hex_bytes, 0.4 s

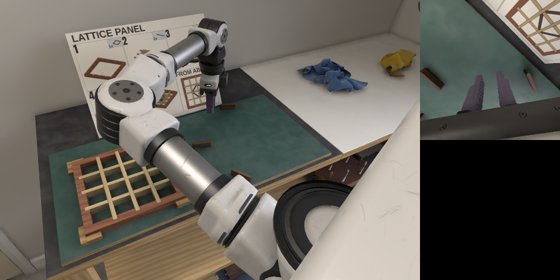R 11 496 706, 0 100 0, 17 0 99, 22. Camera 567, 1 67 74, 100 -2 0

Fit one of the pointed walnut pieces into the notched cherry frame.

60AB0986680F80F4EECCB
